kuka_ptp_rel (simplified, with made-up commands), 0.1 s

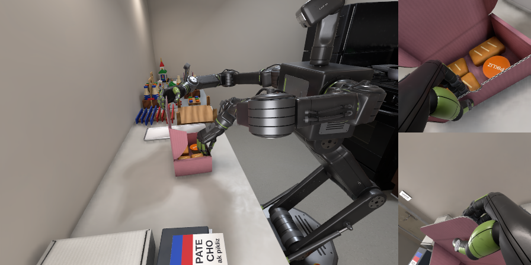R joints 79 52 -77 93 131 -19 32, 585 -87 1091, -3 98 -22, 100 4 4, 28, tips 15 25 125, 21 68 125, 4 68 125, -12 69 122, -27 71 109. L joints 97 23 -107 117 50 -75 108, 447 3 891, -1 -14 -99, -100 -3 1, 0, tips 15 -38 124, 20 -51 125, 4 -51 125, -13 -50 122, -28 -50 110. Torso joints 375. Base. Camera 518 688 1312, -6 -90 -44, -99 9 -5

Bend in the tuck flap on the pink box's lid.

R: GRIP(17.8)
L: SET_thumb({thumb_x 1.0, thumb_y -3.1, thumb_z -2.0})
L: SET_index({index_x 0.0, index_y 1.9, index_z -1.0})
L: SET_middle({middle_x -0.1, middle_y 2.0, middle_z 0.0})
L: SET_ring({ring_x 0.3, ring_y 1.6, ring_z -1.3})
